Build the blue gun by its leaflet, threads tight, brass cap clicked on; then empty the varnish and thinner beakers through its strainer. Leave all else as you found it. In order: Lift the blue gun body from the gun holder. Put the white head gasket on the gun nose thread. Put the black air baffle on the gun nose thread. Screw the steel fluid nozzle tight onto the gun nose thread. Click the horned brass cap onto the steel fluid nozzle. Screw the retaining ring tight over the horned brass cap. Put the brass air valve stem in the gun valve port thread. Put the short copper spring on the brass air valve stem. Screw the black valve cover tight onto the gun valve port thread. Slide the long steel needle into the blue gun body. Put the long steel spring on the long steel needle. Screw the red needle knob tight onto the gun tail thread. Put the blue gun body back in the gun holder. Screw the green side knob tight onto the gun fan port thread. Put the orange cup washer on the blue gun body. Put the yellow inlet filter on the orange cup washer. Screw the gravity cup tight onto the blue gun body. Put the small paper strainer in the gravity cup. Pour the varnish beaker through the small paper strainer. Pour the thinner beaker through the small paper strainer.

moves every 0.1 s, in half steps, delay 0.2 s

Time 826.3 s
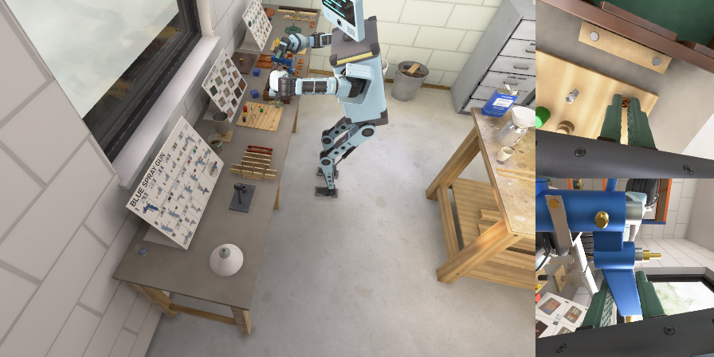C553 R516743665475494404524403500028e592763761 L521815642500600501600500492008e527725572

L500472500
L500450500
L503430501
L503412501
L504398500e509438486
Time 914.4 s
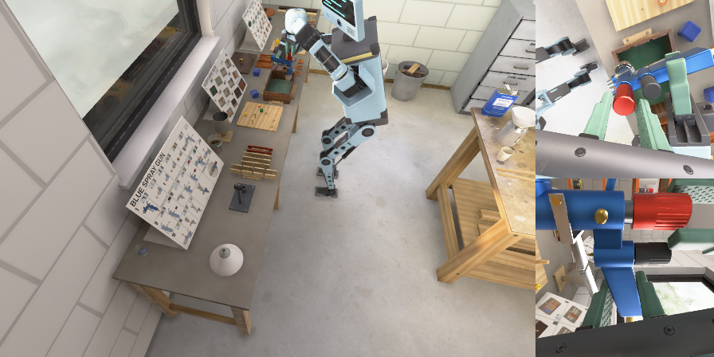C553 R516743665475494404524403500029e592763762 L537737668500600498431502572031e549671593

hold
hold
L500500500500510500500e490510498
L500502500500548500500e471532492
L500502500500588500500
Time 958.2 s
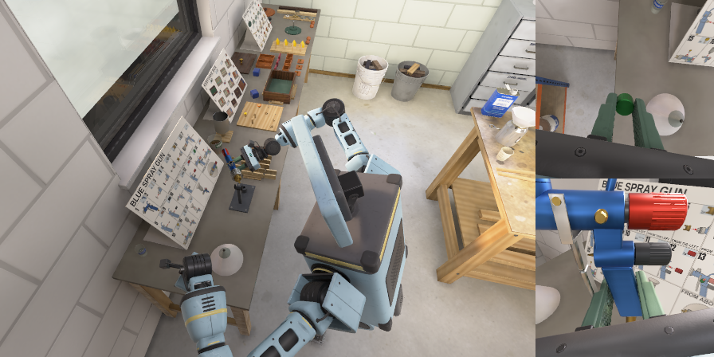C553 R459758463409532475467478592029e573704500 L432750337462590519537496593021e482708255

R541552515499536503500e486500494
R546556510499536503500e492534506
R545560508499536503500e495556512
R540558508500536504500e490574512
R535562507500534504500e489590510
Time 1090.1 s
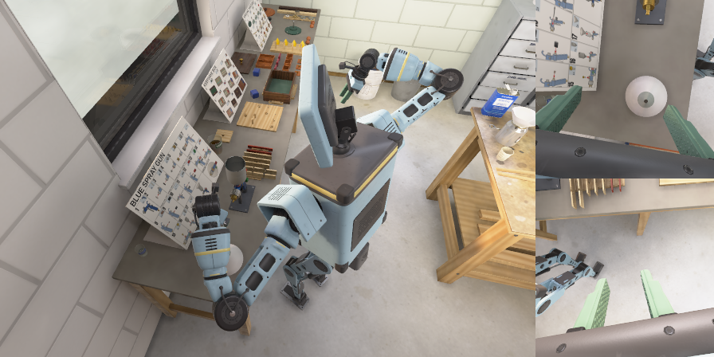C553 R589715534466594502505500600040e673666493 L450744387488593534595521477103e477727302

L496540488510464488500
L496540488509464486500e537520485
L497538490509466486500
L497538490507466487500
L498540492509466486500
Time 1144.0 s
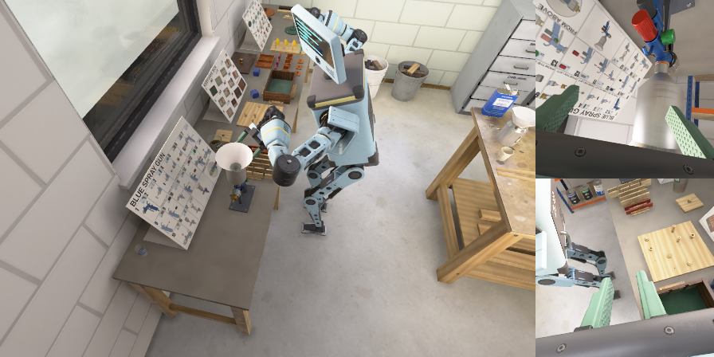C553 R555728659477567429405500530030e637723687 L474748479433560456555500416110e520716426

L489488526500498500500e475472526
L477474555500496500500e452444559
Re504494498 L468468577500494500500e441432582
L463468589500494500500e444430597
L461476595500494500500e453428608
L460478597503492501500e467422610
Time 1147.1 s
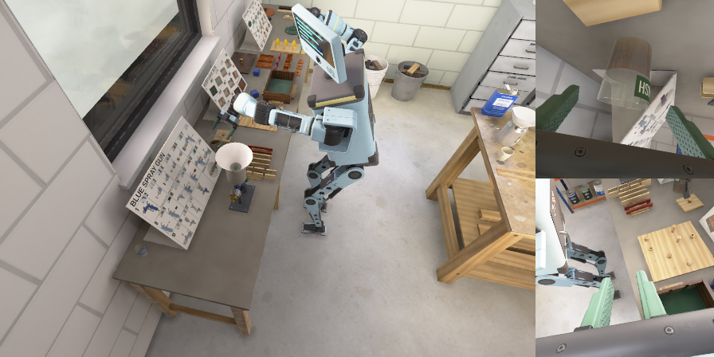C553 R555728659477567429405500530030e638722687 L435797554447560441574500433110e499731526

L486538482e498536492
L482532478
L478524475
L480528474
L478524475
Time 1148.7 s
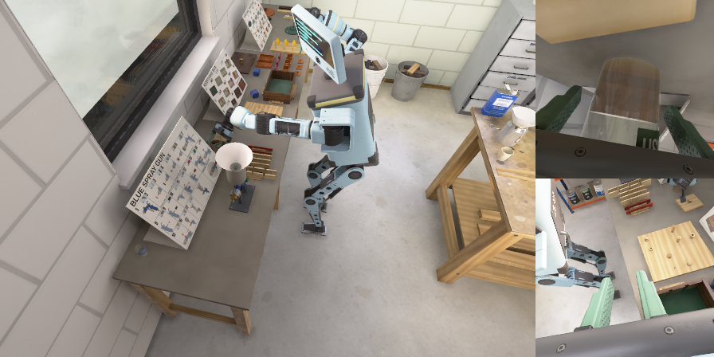C553 R555728659477567429405500530030e637723687 L426811544447560441574500433103e500744523

L500500500500500500494
hold
L500498500500500500494
hold
L500500500500500500494
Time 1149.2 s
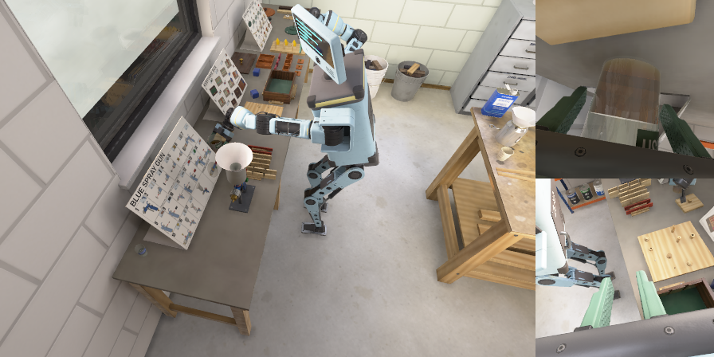C553 R555728659477567429405500530030e637723687 L426811544447560441574500433086e500744523

hold
L500500500500500500494
hold
L500500500500500500494
hold
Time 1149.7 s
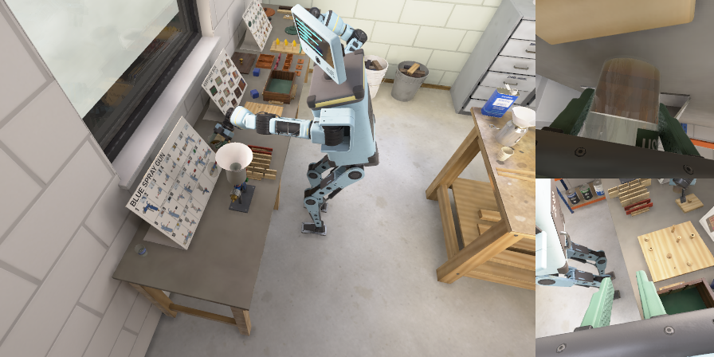C553 R555728659477567429405500530030e637723687 L426811544447560441574500433074e500744523

hold
L500492500
L500476500
L498460501
L500456500
L500450500500506500500
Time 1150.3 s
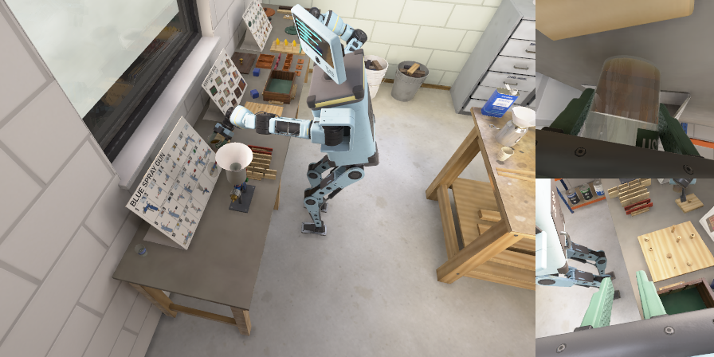C553 R555728659477567429405500530030e637723687 L426808545447560441574500433074e498741521

L500436500500518500500e473432453
L497418499500528500500e472414438
L499408498500532500500e480410431
L499402498500534500500
L500398500500536500500
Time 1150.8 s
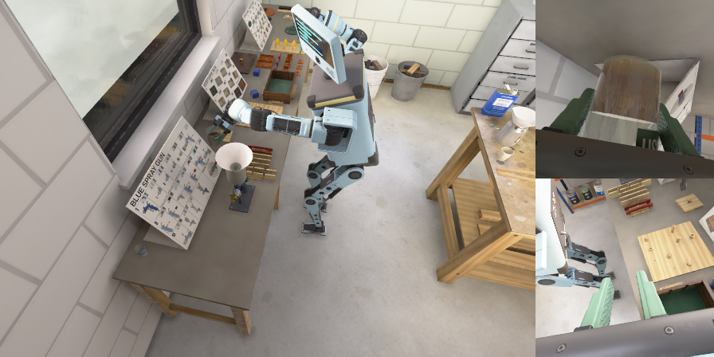C553 R555729659477567429405500530030e637722687 L426790545438560450563500422074e492722508

L500400500499536498500
L500400500500536500500
L502400499500536500500e514430432
L502400499500536500500e520434438
L504400498500536500500e522442439
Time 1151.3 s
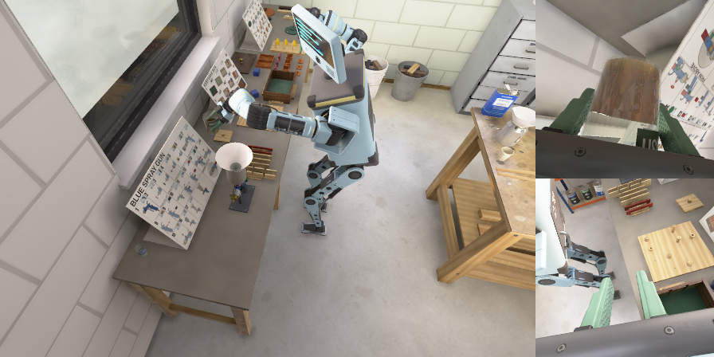C553 R555729659477567429405500530030e637722687 L426763545425560474533500406074e493702489

L504400500500536500500
L505398497500538500500
L506402495500538500500
L511402490500536500500e531468439
L513404486500536500500e534470440
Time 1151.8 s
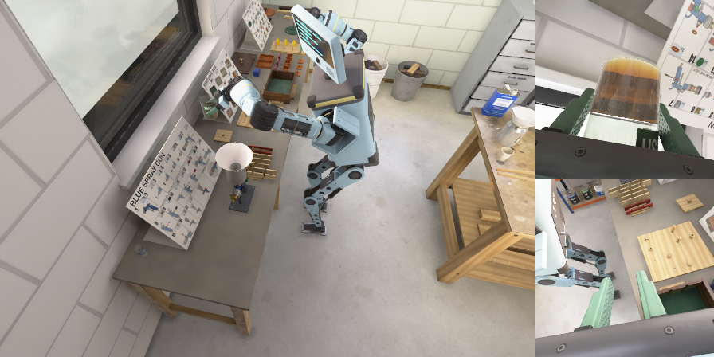C553 R555728659477567429405500530030e637723687 L427733544420560504495500400074e500689471

L518406479500536500500
L523410470500536500500
L527428461500534500500
L531446455500530500500
L526468459500524500500
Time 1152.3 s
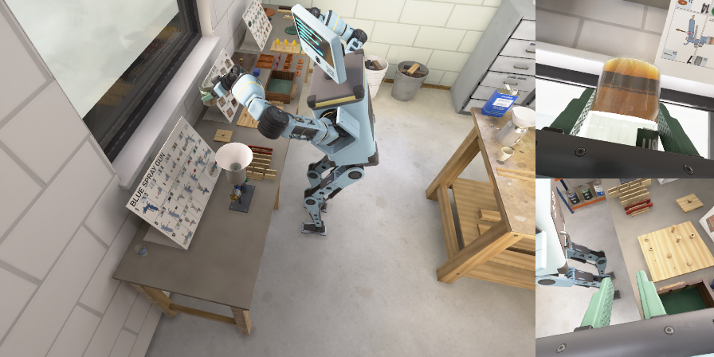C553 R555729659477567429405500530030e637722687 L431710538425560527465500406074e510685453

L519484472500516500500
L510496484500508500500
hold
hold
hold
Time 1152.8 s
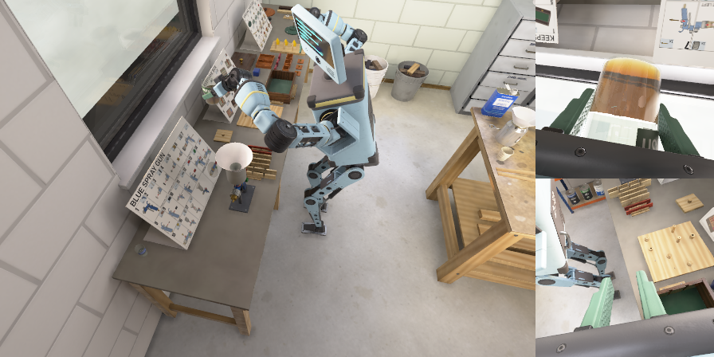C553 R555728659477567429405500530030e637722687 L436704530430560539451500413074e514688444

hold
B500501500
B499504500
B498507500
B497511500
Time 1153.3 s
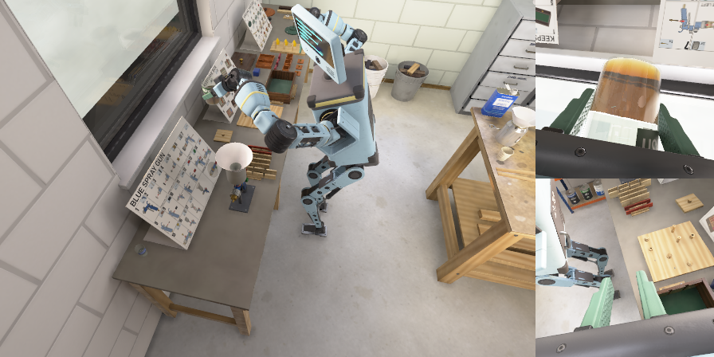C553 R555729659477567429405500530030e637722686 L436704530430560539451500413074e514688443

B497515500
B496518499
B495521499
B494525499
B493528500
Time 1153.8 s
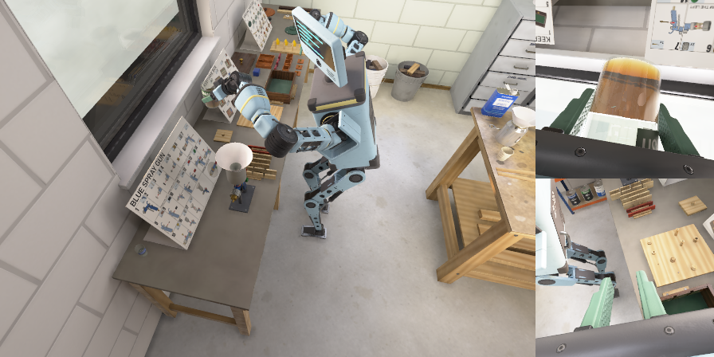C553 R555729651477567429405500530030e638722677 L436705523430560539451500413074e514688435

B493530500
B492532499
B492534499
B492536499
B491537499
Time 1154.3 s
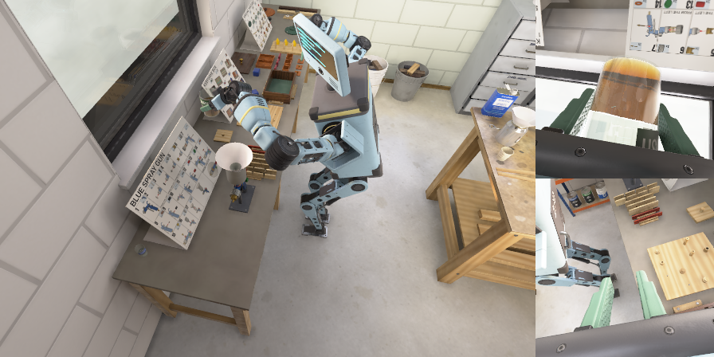C553 R556729635477567429405500531030e639722660 L437705506431560539451500413074e514688418

B491538499
B491538500
B491538500
B491538499
B491538499
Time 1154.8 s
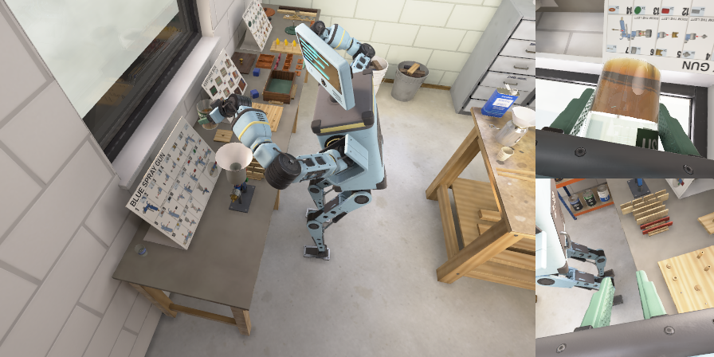C553 R557728613477567429405500531030e640722639 L438705485431560539451500413074e515688397

B491536499
B492535499
B493533499
B493531499
B493528500
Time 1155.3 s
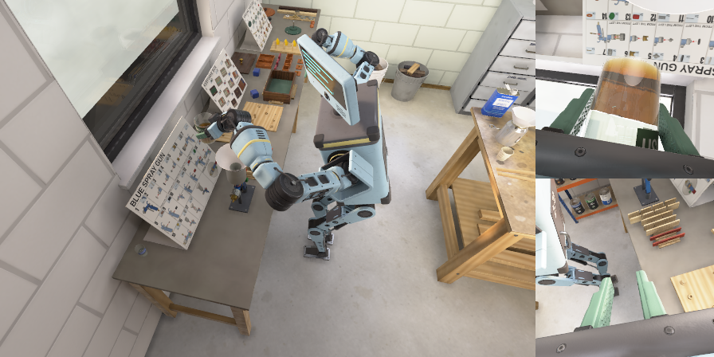C553 R558728593477567429405500531030e641722618 L438704465431560540450500413074e515688377

B494526500
B495523499
B495519499
B496516500
B497512500
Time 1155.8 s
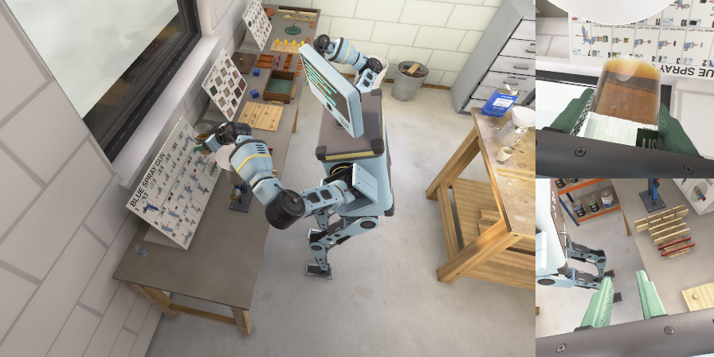C553 R558728578476567429405500531030e641722604 L438705451431560540450500413074e515688363

B498509500
B499505500
hold
hold
hold
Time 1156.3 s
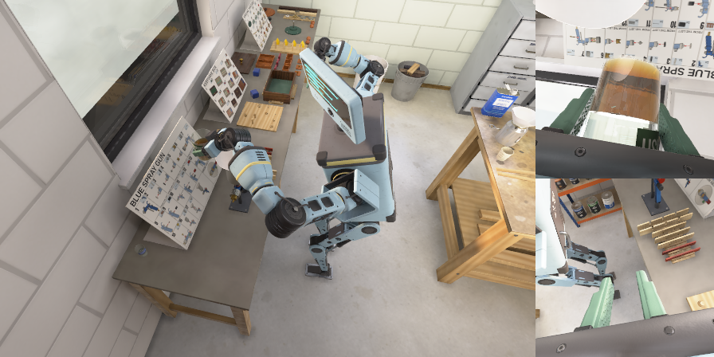C553 R558728573476567429405500531030e641722600 L438705446431560540450500413074e515688359

hold
hold
hold
hold
L478494493
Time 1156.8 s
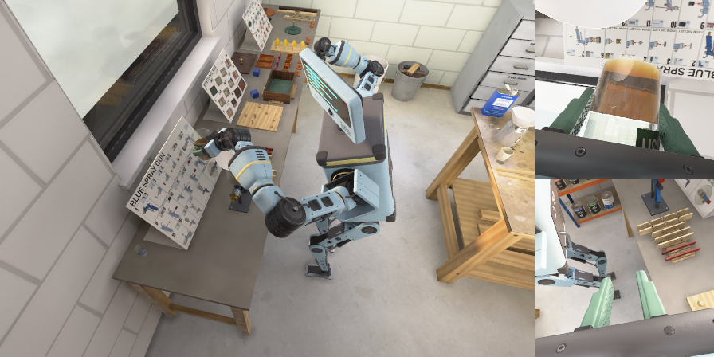C553 R558728573476567429405500531030e641722600 L438705446431560540450500413074e515688359

L456492485
L454498472
L470506464
L499514455
L529524451
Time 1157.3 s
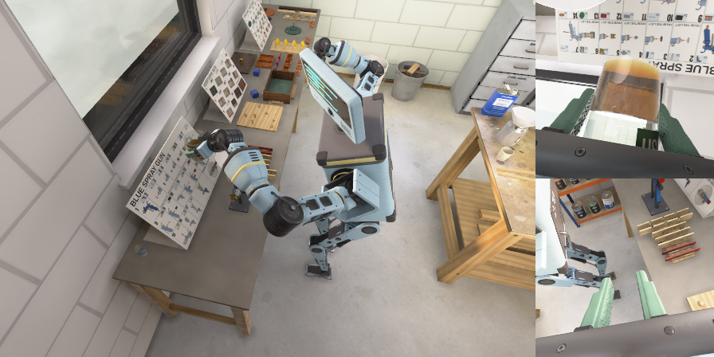C553 R558729574476567429405500531030e641722600 L430704442431561540450500413074e513690359

L550532449e538524439
L564536453e547526435
L566536459e545528443
L561534466e540528452
L546524476
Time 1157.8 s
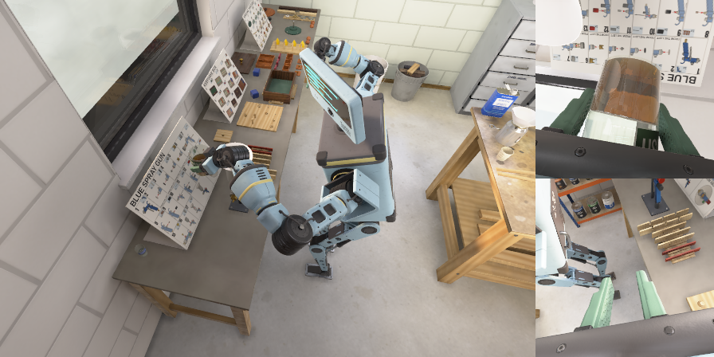C553 R558728573476567429405500531030e641722600 L441712429430560540450500413074e524698344

L529514487
L515506494
hold
hold
hold
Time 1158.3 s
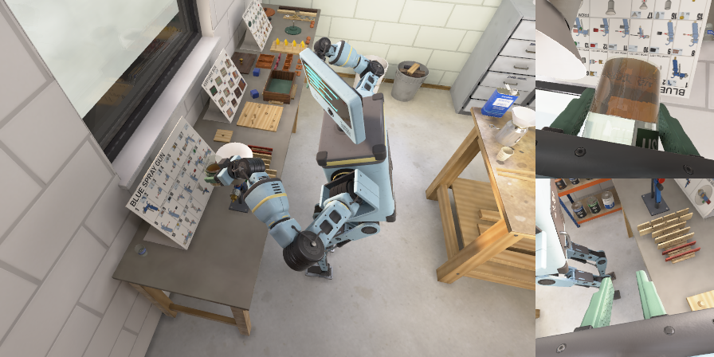C553 R558728573476567429405500531030e641722600 L451717424431560540450500413074e528701339

L503494505489500506500
L506488512478500514500e483492515
L510482515474500516500
L509480513473500514500
L507478510473500517500
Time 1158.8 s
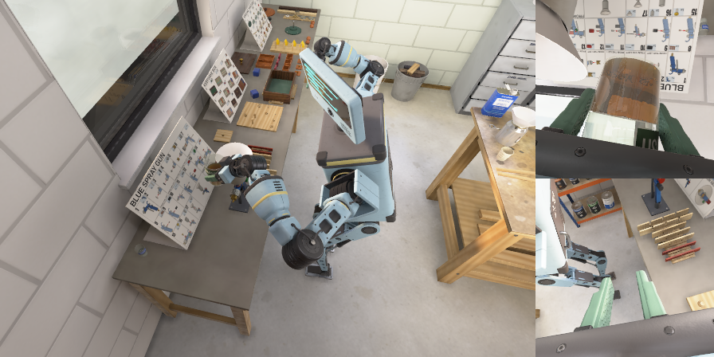C553 R558728573476567429405500531030e641722600 L451715426427560534450487414074e526699341

L506482511473500517500
L506488511473500514500e479490524
L506490511473498514500
L506492511474500516500
L506490508474500516500
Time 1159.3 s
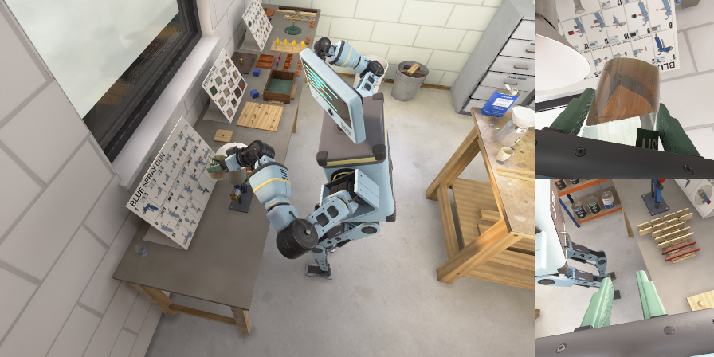C553 R558728573476567429405500531030e642722600 L453710429419555519454459421074e521695347

L505492506473500517500
L504492507473500517500
L503490505473500514500
L504490503475498513500
L503494501483500511500
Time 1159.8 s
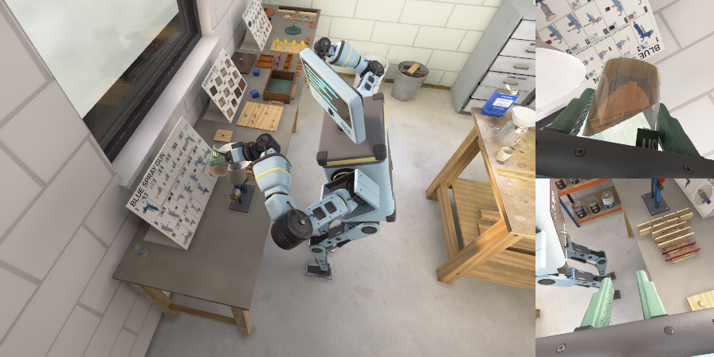C553 R558729573476567429405500531030e642722600 L454708431411545506462435435074e519690353

L500496500491500505500
L499498498496500502500
L500498500498500501500
L500498500496500502500
hold
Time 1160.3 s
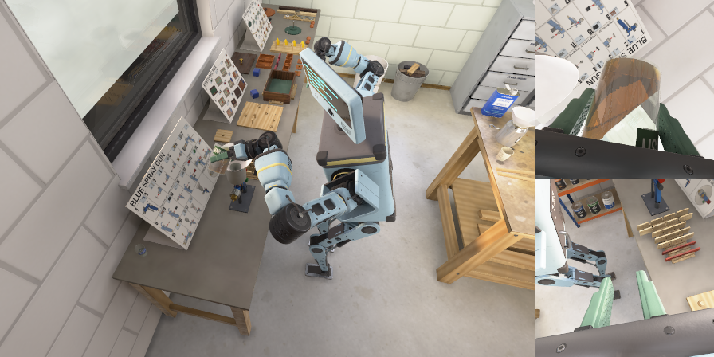C553 R558728573476567429405500531030e642722600 L454707431408540501467425442074e518689354

L500498500496500502500
hold
L500498500497500504500
L502498499497500504500
L502498499496500502500
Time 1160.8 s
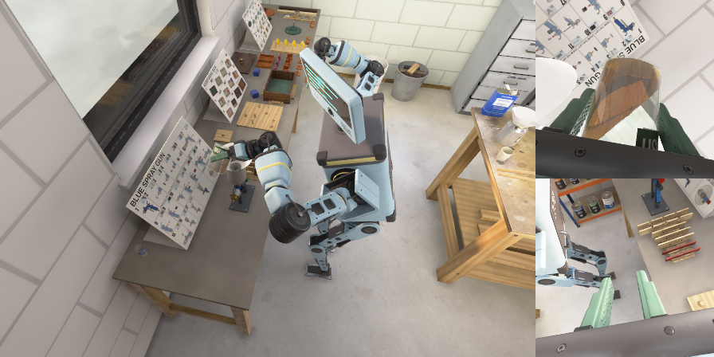C553 R558728573476567429405500531030e642722600 L454707431408538500468423445074e518688355

L500498500496500502500
hold
L500498500496500502500
hold
L500498500496500502500
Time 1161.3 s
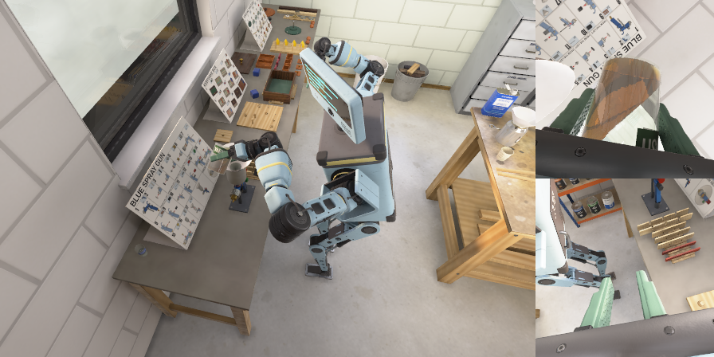C553 R558728573476567429405500531030e642722600 L454707431407537499469421447074e518688355

L500498500
L500498500496500502500
L502498499
L502498499498500501500
L500498500496500502500
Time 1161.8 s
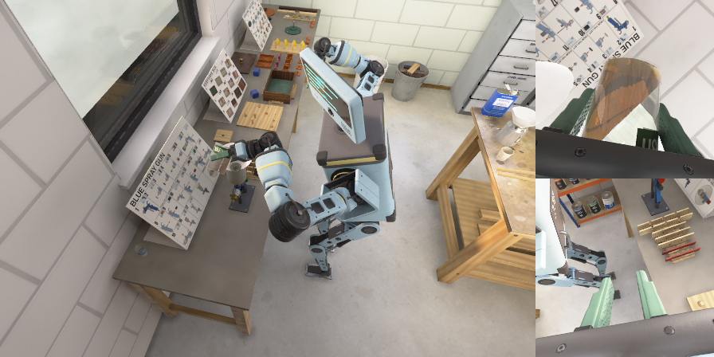C553 R558728573476567429405500531030e642722600 L454706431406535498471419449074e518688356

L500498500
L500498500498500501500
L500498500499500503500
L500498500497500504500
L500500500496500502500
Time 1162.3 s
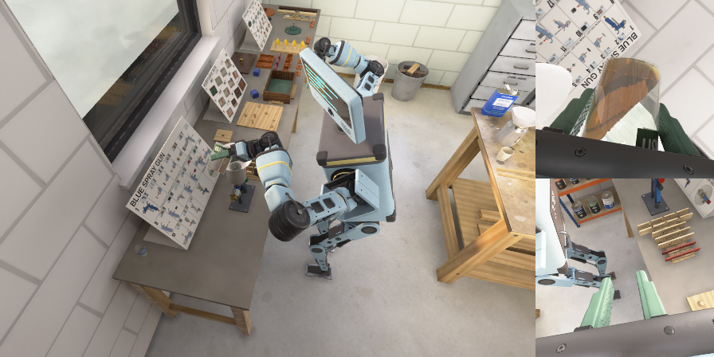C553 R558728573476567429405500531030e642722600 L454706431406534497471418451074e518687356

L500498500
L501498502498500501500
L503498501496500502500
L502498499496500502500
L500498500
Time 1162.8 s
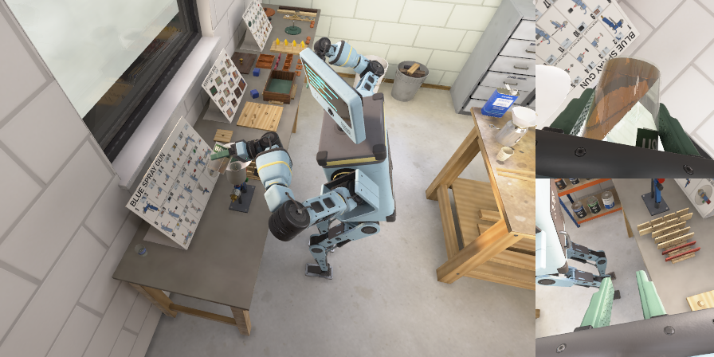C553 R558728573476567429405500531030e642722600 L454706431406533496473416453074e517687356

L500498500498500501500
L500498500496500502500
hold
L500498500498500501500
L500498500496500502500
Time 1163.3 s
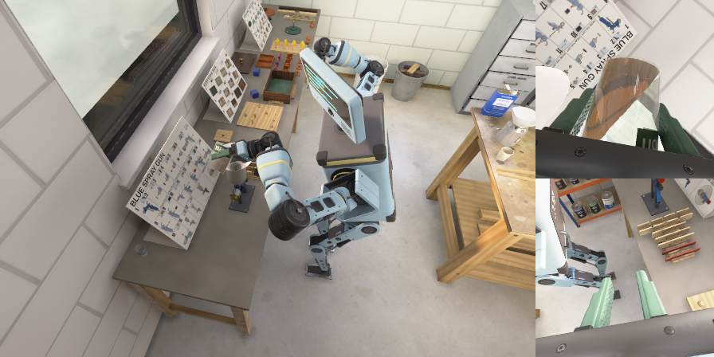C553 R558728573476567429405500531030e642722600 L454706431405531496474415455074e517687357

hold
L501498502499500503500
L500498500497500504500
hold
L502500499498500501500
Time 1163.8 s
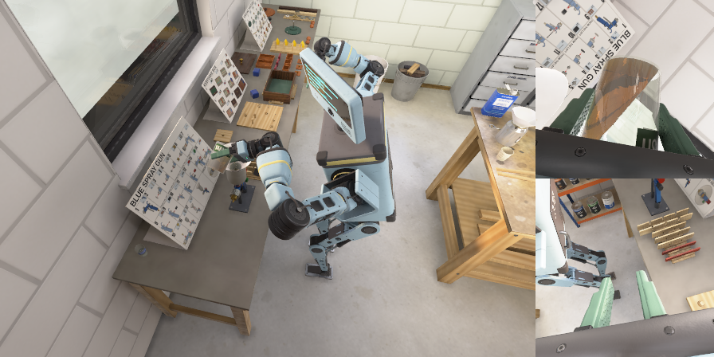C553 R558728573476567429405500531030e642722600 L454705431405529495475413457074e517687357

L503498501498500501500
L501498502496500502500
hold
L500498500498500501500e504494503
L500498500498500501500e504492503
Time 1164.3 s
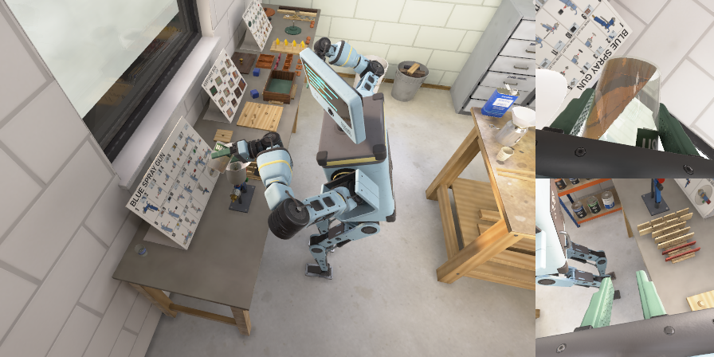C553 R558728573476567429405500531030e642722600 L454705431404528494477412459074e517686358

L502498499498500501500
hold
L500502500
hold
hold
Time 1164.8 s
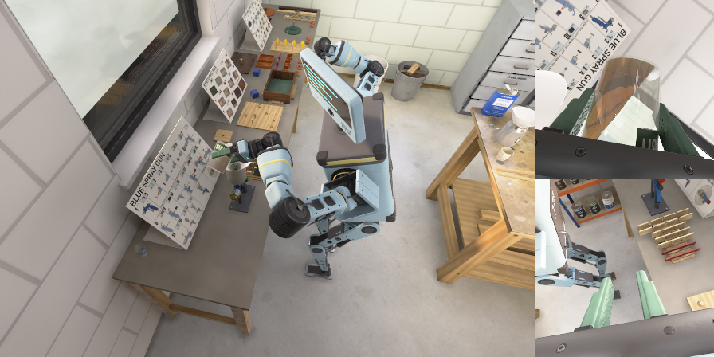C553 R558729573476567429405500531030e642722600 L454705431404528494477411460074e517685358

L500498500498500501500
hold
L501498502496500502500
hold
L501498502498500501500
